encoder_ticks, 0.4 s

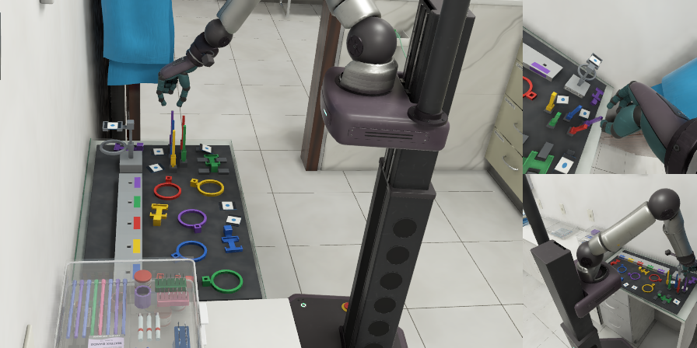R joints 54 56 24 101 -76 -8 30, 537 -221 967, 4 1 -100, 100 7 4, 15, tips 15 26 124, 15 68 125, 6 44 74, -10 40 66, -22 39 59. Torso joints 854. Base. Camera 403 1453 1812, -7 -84 -54, -100 2 9
2657,2680,2326,3202,1183,1951,2385,15,15,26,124,15,68,125,6,44,74,-10,40,66,-22,39,59,854,0,0,2048

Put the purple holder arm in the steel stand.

2600,2718,2242,3187,1302,1881,2285,1,16,38,122,16,54,123,6,43,72,-10,40,64,-21,39,59,854,0,0,2048
